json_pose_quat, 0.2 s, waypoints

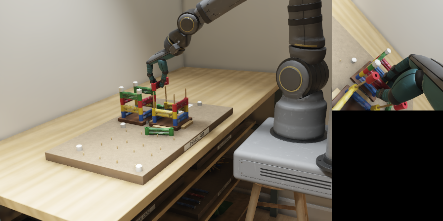R 471 56 954, 4 0 -100, 100 1 4, 8, tips 12 26 104, 17 47 106, 3 46 103. Base. Camera -145 999 1230, 50 -81 -31, -86 -52 -5
{"arm": {"position": [0.471, 0.056, 0.954], "rotation": [0.013, 0.702, 0.712, 0.014], "gripper": 0.008, "thumb": [0.012, 0.026, 0.104], "index": [0.017, 0.047, 0.106], "middle": [0.003, 0.046, 0.103]}, "base": [0.000, 0.000, 0.000]}

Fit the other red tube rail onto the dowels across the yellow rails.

{"arm": {"position": [0.473, 0.056, 0.953], "rotation": [0.010, 0.699, 0.715, 0.019], "gripper": 0.000, "thumb": [0.011, 0.030, 0.103], "index": [0.017, 0.045, 0.105], "middle": [0.003, 0.044, 0.102]}}
